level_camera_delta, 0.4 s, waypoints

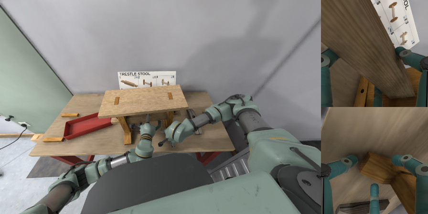R 64 636 326, -6 91 40, -13 -41 90, 69, tips 0 -42 146, 37 21 147, -37 21 147. L -66 542 399, 4 19 98, 0 -98 19, 88, tips 0 48 147, 48 -20 146, -53 -20 146. Base. Camera 669, 0 75 67, 100 0 0

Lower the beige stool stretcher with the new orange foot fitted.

R521478484500500500496t500502500i497498500m503498500 L504501488499500501515t500503501i516503498m491501500 B500500500
